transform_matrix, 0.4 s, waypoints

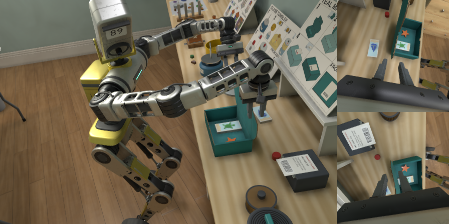R 585 -164 225, -2 6 -100, -96 -29 0, 31. L 490 152 206, 15 -52 -84, -96 -29 0, 32. Base. Camera 548 -980 889, -26 75 -61, 97 22 -14
right matrix: 0.288 -0.958 -0.020 0.585 -0.956 -0.288 0.058 -0.164 -0.061 0.002 -0.998 0.225; gripper: 0.031
left matrix: 0.246 -0.957 0.155 0.490 -0.801 -0.291 -0.523 0.152 0.545 0.005 -0.838 0.206; gripper: 0.032
base: 0.000 0.000 0.000

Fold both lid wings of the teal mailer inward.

right matrix: 0.291 -0.957 -0.010 0.589 -0.955 -0.291 0.054 -0.164 -0.054 -0.006 -0.999 0.220
left matrix: 0.246 -0.956 0.157 0.494 -0.802 -0.292 -0.520 0.151 0.544 0.002 -0.839 0.202
